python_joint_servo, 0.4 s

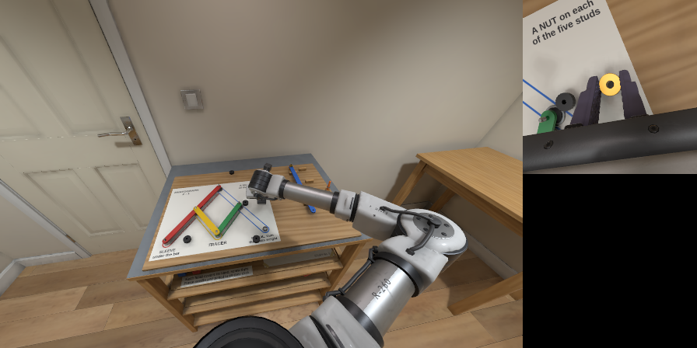R joints 73 96 -95 124 -121 68 70, 758 -100 854, 56 -10 -82, -19 -98 0, 24. Torso joints 569. Base. Camera 255 -14 1373, 78 -13 -62, -16 -99 0
arm.servo_j([1.269, 1.667, -1.657, 2.162, -2.103, 1.187, 1.223])
arm.gripper.move(0.024)
torso.move(0.569)
base.move(0.000, 0.000, 0.000)

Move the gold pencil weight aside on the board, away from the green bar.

arm.servo_j([1.279, 1.648, -1.686, 2.163, -2.145, 1.180, 1.237])
arm.gripper.move(0.018)
